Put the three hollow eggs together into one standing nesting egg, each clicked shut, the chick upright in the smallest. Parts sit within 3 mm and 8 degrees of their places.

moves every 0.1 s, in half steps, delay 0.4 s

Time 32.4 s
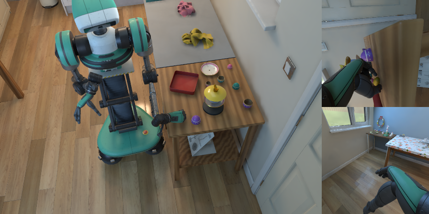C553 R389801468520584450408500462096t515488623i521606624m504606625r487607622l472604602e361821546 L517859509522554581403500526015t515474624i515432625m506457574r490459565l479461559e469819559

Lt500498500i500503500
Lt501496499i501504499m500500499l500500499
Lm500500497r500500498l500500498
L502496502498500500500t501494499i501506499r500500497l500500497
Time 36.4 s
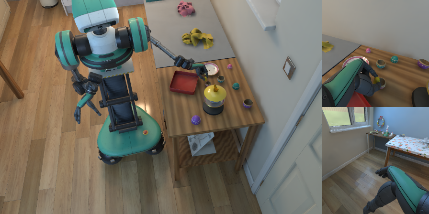C553 R389801468520584450408500462096t515488623i521606624m504606625r487607622l472604602e361821546 L562845575547573451427500431006t515468624i515439626m506456569r490459561l478460555e458789635

L502500500
L504500496
L507500492
L509502491
L509502491
L509502491
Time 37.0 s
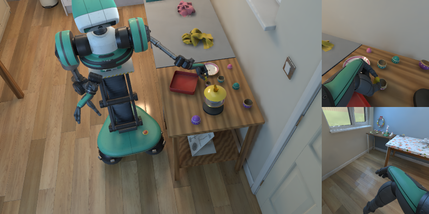C553 R389801468520584450408500462096t515488623i521606624m504606625r487607622l472604602e361821546 L563846576547573451428500431006t515468624i515439626m506456569r490459561l478460555e458790634

L507502492
L507502492
L509502493
L509504491
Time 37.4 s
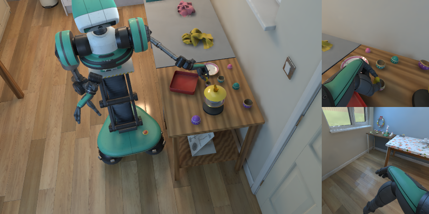C553 R389801468520584450408500462096t515488623i521606624m504606625r487607622l472604602e361821546 L564846575547573451428500431006t515468624i515439626m506456569r490459561l478460555e460791633

L507504492
L504506494
L504508496e508504499
L502510496e506504498
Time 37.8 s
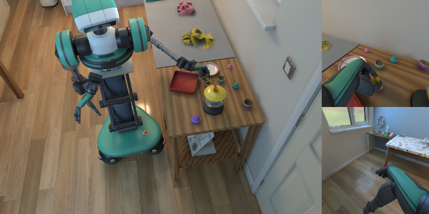C553 R389801468520584450408500462096t515488623i521606624m504606625r487607622l472604602e361821546 L566847573547573451428500431006t515468624i515439626m506456569r490459561l478460555e462792632

L502512498e502504498
L500512500
L500512502
L498510500
